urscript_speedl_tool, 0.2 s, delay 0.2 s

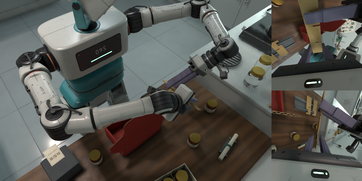R 222 682 479, 57 68 46, 53 -73 42, 25. L 151 676 566, -73 66 -15, -55 -71 -44, 45. Base. Camera 928, 0 78 62, 100 0 0

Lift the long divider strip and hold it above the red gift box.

speedl(in_tool([0.000, 0.000, 0.000, 0.00, 0.00, 0.00]), a=5) # right
rq_move(255) # right
speedl(in_tool([0.000, 0.000, 0.000, 0.00, 0.00, 0.00]), a=5) # left
rq_move(182) # left
set_base([0.000, 0.000, 0.00])
